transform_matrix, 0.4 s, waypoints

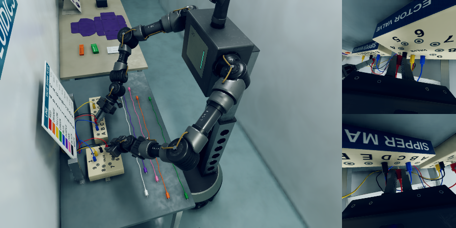R 647 -76 89, 66 39 -64, -50 86 0, 14. L 613 134 91, 54 -54 -65, 70 71 0, 14. Base. Camera 596 909 1155, -26 -63 -73, -95 30 8
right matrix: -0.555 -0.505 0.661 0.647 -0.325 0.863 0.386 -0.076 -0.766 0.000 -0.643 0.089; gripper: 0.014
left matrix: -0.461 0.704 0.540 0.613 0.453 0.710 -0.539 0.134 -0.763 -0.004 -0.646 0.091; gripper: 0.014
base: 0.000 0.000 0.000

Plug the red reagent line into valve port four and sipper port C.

right matrix: -0.555 -0.505 0.661 0.647 -0.325 0.863 0.386 -0.076 -0.766 -0.001 -0.643 0.085; gripper: 0.000
left matrix: -0.469 0.704 0.533 0.614 0.461 0.710 -0.532 0.134 -0.753 -0.004 -0.658 0.085; gripper: 0.000
